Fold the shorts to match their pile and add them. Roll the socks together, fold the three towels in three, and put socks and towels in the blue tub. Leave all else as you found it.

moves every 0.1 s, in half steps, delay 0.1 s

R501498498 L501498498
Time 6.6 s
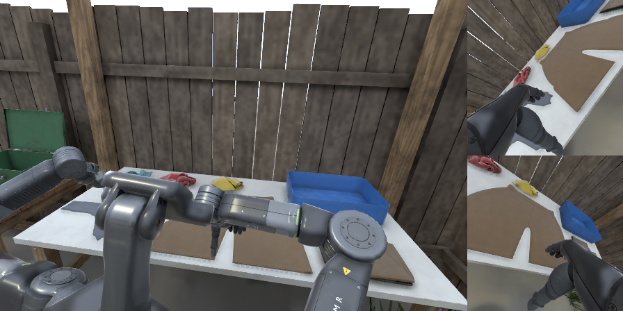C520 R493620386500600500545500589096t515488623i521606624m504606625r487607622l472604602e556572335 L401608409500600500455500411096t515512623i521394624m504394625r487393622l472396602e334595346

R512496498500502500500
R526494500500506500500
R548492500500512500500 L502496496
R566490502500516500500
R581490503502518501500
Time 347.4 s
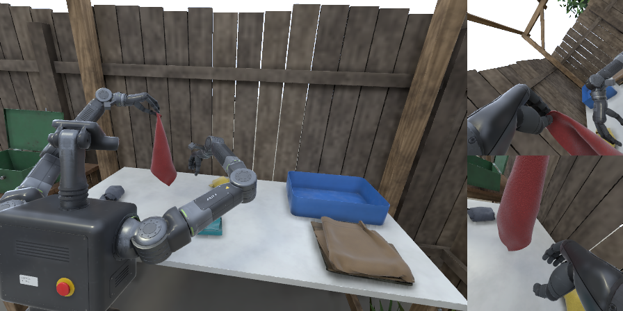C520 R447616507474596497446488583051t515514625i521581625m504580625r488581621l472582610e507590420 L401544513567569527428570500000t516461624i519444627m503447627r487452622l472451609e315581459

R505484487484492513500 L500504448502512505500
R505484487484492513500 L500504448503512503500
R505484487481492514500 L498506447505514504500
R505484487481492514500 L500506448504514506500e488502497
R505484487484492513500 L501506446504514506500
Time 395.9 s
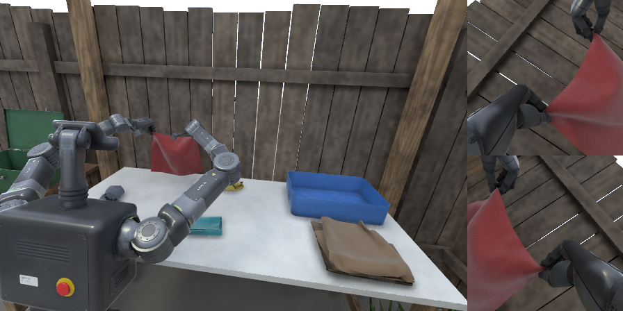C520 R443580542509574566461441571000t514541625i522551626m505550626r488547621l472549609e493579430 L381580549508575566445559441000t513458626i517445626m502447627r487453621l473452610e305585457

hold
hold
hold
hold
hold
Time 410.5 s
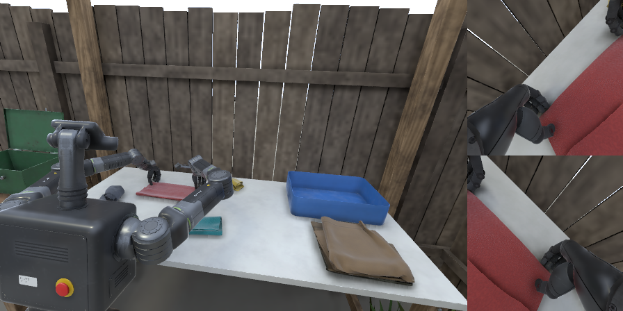C520 R446656533500600500496500600027t515523624i521568625m504564625r488567622l472567609e486600440 L379656544500600500464500407030t514477624i521431625m504434625r487432621l472431609e316607464

R501506492t500504500i500495500m500495500r500494500l500495500 L497506492t501497501m500505500r500504500l500505500
R502506490t500504500i500495500m500495500r500494500l500496500 L497506492t501496500i500505500m500505500r500504500l500505500
R502506490t500504500i500495500m500495500r500494500l500496500 L497506492t501495500i500507500m500505500r500504500l500505500
R501506492t500503501i500495500m500495500r500494500l500496500 L495506491t501495500i500507500m500505500r500504500l500505500
R499504491t500503501i500495500m500495500r500494500l500496500 L495506491i500506500m500506500r500504500l500505500
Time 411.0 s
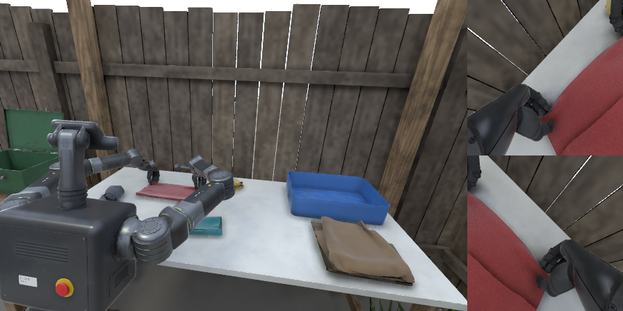C520 R446656531500600500496500600014t515529624i521560625m504556626r488558622l472560609e488600439 L379655542500600500464500407016t514471624i521439626m504442626r487438621l472439609e314607463

R499504491t500503501i500495500m500495500r500494500l500496500 L497506492t501496500i500507499m500506499r500504500l500505500
R502506490t500505500i500495500m500494500r500494500l500495500 L497506492t500496500i500507499m500506499r500504500l500505500
R502506490t501505500i500495500m500494500r500494500l500495500 L497506492t500496500i500506500m500505500r500504500l501505500
R502506490t501505500i500494500m500494499r500495499l501495500 L495506491t501496500i500505500m500504500r500505500l501506500
R501506492t500505500i500493499l501495500 L495506491t501496500i500506499m500505500r500505500l500506500
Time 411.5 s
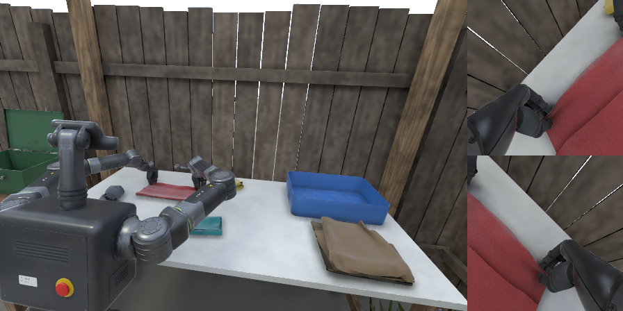C520 R446655529500600500496500600003t515535625i521555627m504551627r487549622l472553609e489600438 L378655541501600500464500407003t514465624i521446626m504449626r487444621l472447609e312606463

Rt500502500i500492498m500497499 L497506492t501495500i500507498r500505500l500504500
Rt502516495i499489496m500493496 Lt501494500i500503499r500505500
Rt504529488i498483493m501488494 Lt501489496i499508497m501505497r500506500
Rt505539480i497478489m502485492 Lt503478491i498515494m501509495
Lt504470486i498520492m501511494
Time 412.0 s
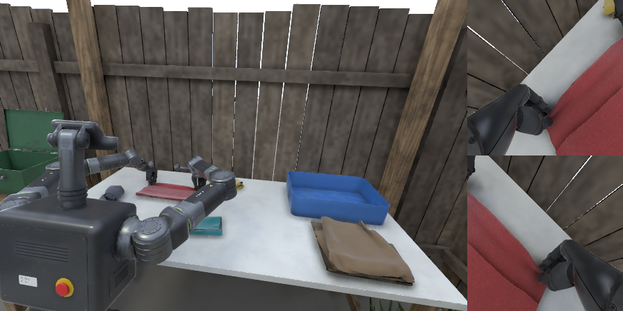C520 R446655529500600500496500600001t514536625i519552626m503551627r487547621l473549609e490600438 L378655540501600500464500407001t514464624i520447626m504450626r487453622l472451609e311606462

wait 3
Rt505538481
Lt504469487i498518492
hold
L499506497m502510495
R500502496 L500500496
R500494494502500501500 L499494493502500501500
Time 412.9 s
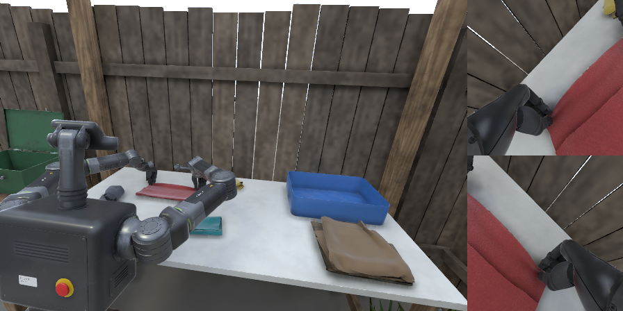C520 R446655529501600500496500600000t515537625i522552626m502551627r487547621l473549609e490600438 L378655540501600500464500407000t515464625i521449626m502452626r487454621l472451609e311606462

R499484491504500502500 L498484490504500500500
R499476487508500501500 L497474486507500499500
R499470482509500499500 L496466479508500497500
R498472480509500499500 L497468475508500497500
R497476477511500500500i496477489e517486485 L496474474509500495500
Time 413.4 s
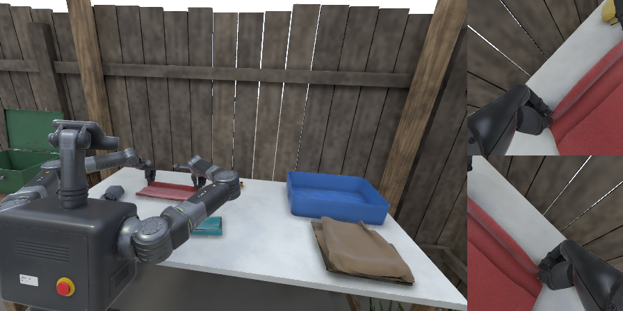C520 R446650526500600506496494600000t517538624i523553626m502549627r487547621l473549609e494597434 L377650537502600505464506407000t515463625i521449626m502452626r487454621l472451609e306604461

R496480474513500501500 L496478472510500496500
R495482470513500501500 L494480467513500495500
R497484466513498501500 L496482464515500495500
R495488465514500502500 L495488461516500494500
R495494465516500502500 L495494461514500493500e463504480
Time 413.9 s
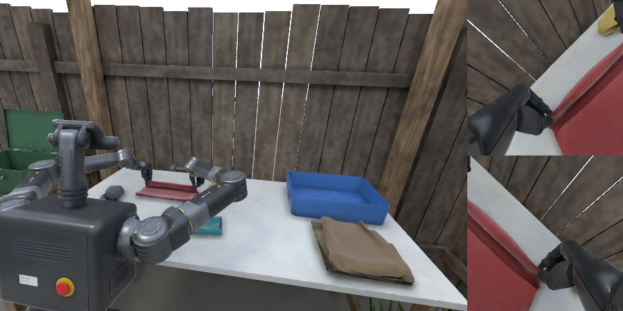C520 R445646519499598518496482598000t516538624i522553626m502549627r487547621l473549609e501596428 L376645529506598517464518408000t515463625i521449626m502452626r487454621l472451609e297604456

R495502465517500501500 L495502461516500494500
R496506464518500499500 L494508463518500494500
R495510465520500500500 L495514461518502492500
R495512465519500501500 L493514465518502492500
R495514470519500501500 L494518467516500494500
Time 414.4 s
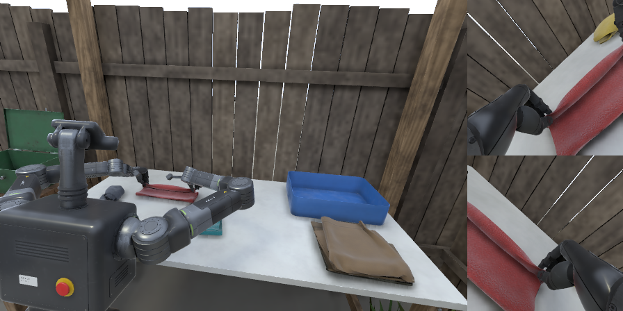C520 R444648512499594534496466594000t516539624i522553626m502549627r487547621l473549609e507601422 L375647521513594532465534413000t515463625i521449626m502451626r487454621l472451609e288609451

R497516475516500502500e515522485 L496518472513500495500
R499516482513500501500 L498516478511500494500
R497512486511500500500 L498514484510500496500
R498506490
hold
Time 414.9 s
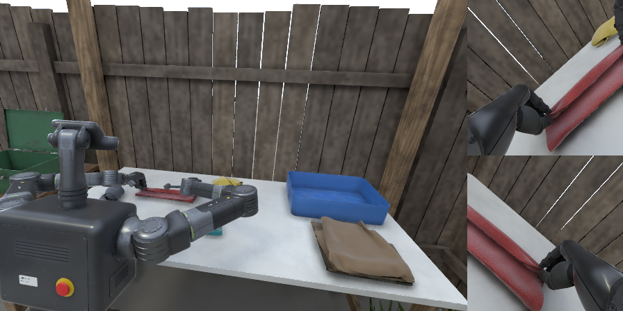C520 R443651508498590544496456590000t516539624i522553626m502549627r487547621l473549609e510605420 L374651516516590541467544416000t515463625i521449626m502451626r487454621l472451609e284614448

L501498498
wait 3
R500498496496500500500t503532484i497479491m503490494r500502501l499501501 L500498496497500501500t503473488i498516493m503508495r500498501l500498500
R500498494494500500500t501514493i499496497m501503497r499509501l498508501 L499496493495500502500t501489495i500502498m501496498r500492501l498492501
R499496493492500499500t499489500i499513500m501515500r499519501l498521501 L499496491492500503500t499510499i499484500m501484500r498474502l498480501
R499496491492500499500t498479501i499520499m501522499r500522501l500524500 L499498491492500503500t497519500i497478500m500475500r499477500l499478500
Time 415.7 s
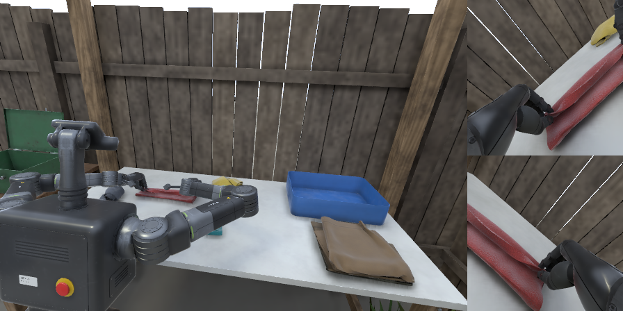C520 R443651507498591542496458591000t517539624i522554627m503551627r487550622l472551610e510605420 L374651516515591539467542416000t518462624i526448626m503451625r487451622l472449610e284614448

R499496491491500501500t498476501i498518499m502521499r501515500l501517499 L499496493492500503500t499523501i498480499m502478500r501484499l502480499
R499496491491500501500t499486500i499513499m501514499r501509499l501508499 L499496493492500503500t500513500i498488499m501487499r502492498l502489499e505482504
R499496493492500499500i500505500m500505500r500506499l501505499 L499496491492500503500t500504500r501495499
R499496493492500499500t501500500i501501500 L499496491492500503500i499499500m500499500
R499498493491500501500t500501500r500503500 L499498493492500503500
